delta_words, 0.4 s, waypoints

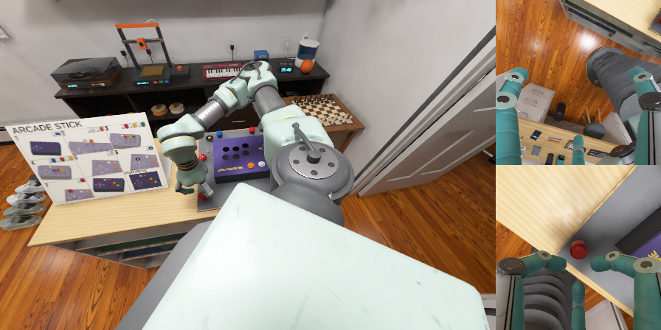R -169 517 295, 0 100 1, 93 0 38, 36, tips 0 -26 133, 23 13 132, -22 13 133. L -430 133 -85, 0 100 0, 46 0 89, 142, tips 0 82 147, 71 -41 147, -71 -41 147. Base. Head -62 52. Camera 605, 0 79 62, 100 0 0

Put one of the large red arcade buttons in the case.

R left 1 down 49 away 3 tipaway 0 close 1t500500500i499500500m500500500 L right 1 up 1 tipaway 0 B500500500 E501500
